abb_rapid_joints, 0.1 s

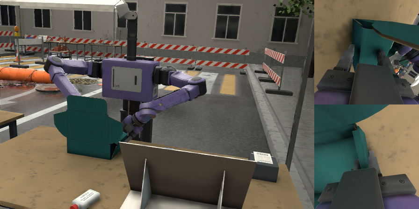R joints 103 30 53 102 -91 -60 95, 539 -122 801, 34 1 -94, 1 -100 -1, 14. L joints 90 51 74 94 -37 -57 38, 531 122 874, 3 -66 -75, -1 -75 66, 60. Torso joints 714. Base. Camera 1731 596 1388, -94 -23 -25, -25 97 6
T_ROB_R: MoveAbsJ [102.6,30.5,52.8,101.6,-90.7,-60.3,94.8], vmax, fine, tool0;
T_ROB_R: g_MoveTo 14.4;
T_ROB_L: MoveAbsJ [90.0,51.3,73.8,93.7,-36.9,-57.4,38.2], vmax, fine, tool0;
T_ROB_L: g_MoveTo 60.2;
Set_torso [714.4];
Set_base [0.0,0.0,0.0];

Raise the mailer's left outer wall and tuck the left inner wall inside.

T_ROB_R: MoveAbsJ [100.6,29.4,51.5,101.0,-97.0,-58.5,98.9], vmax, fine, tool0;
T_ROB_R: g_MoveTo 12.1;
T_ROB_L: MoveAbsJ [95.7,45.0,68.4,94.7,-46.3,-54.3,48.1], vmax, fine, tool0;
T_ROB_L: g_MoveTo 52.1;
Set_torso [712.8];
